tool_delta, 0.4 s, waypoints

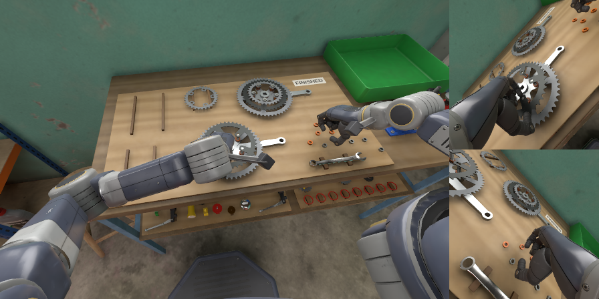R 314 502 389, 0 100 0, -39 0 92, 14, tips 18 26 107, 17 68 108, 6 43 74, -10 40 66, -21 39 59. L 2 497 294, 1 100 2, -11 2 -99, 24, tips 17 -20 107, 17 -74 107, 6 -44 69, -10 -41 61, -21 -40 56. Base. Camera 540, 0 83 56, 100 0 0

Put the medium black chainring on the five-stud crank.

R500500500500500500499t500500500i500500500m500500500r499500501l500500500 L500500511500500500485t501498500i500503499m500500500r500500500l501500500 B500500500
